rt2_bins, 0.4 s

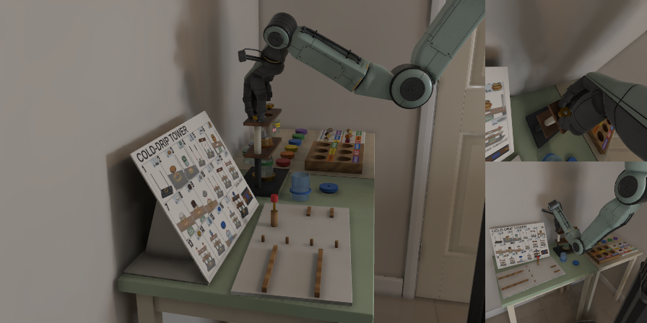R 549 -366 244, 0 0 -100, -4 -100 0, 18, tips 15 37 148, 32 72 149, 7 76 150, -13 52 68. Base. Camera 1053 879 529, -33 -89 -30, -94 35 -1

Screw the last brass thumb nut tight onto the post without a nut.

0 128 128 128 128 128 128 214 118 108 135 130 137 131 128 139 132 128 128 128 128 128 128
